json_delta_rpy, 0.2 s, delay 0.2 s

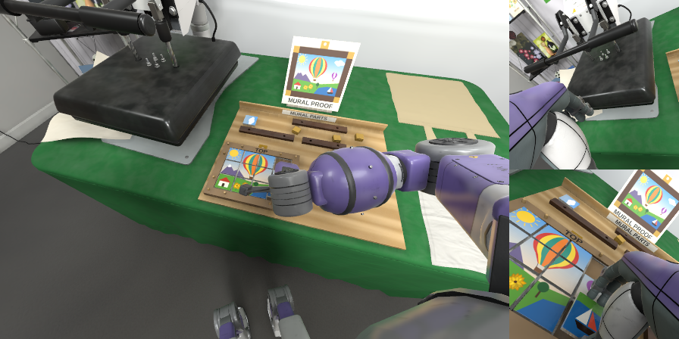R 371 -154 46, 1 1 -100, 86 -50 0, 47, tips 15 14 125, 24 77 126, 6 76 125, -10 43 56. L 357 239 408, 0 0 -100, -100 0 0, 96, tips 15 12 123, 21 -106 124, 4 -106 125, -13 -107 122. Base. Head -16 57. Camera 158 -19 519, 53 -15 -84, -28 -96 0

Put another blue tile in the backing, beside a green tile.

{"right": {"position": {"x": 0.1, "y": 0.0, "z": -1.2}, "grip": 0.34}}
